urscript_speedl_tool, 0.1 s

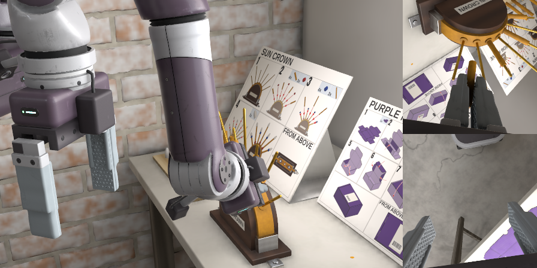R -138 243 501, 0 100 0, 38 0 92, 94. L 67 376 801, 37 48 80, -26 -77 58, 10. Base. Camera 1317, -2 34 94, 100 5 0

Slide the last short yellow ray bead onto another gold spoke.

speedl(in_tool([0.000, -0.005, 0.000, 0.00, 0.00, 0.00]), a=5) # right
rq_move(0) # right
speedl(in_tool([-0.132, -0.075, 0.024, -0.04, -0.05, 0.23]), a=5) # left
rq_move(235) # left
set_base([0.000, 0.000, 0.00])
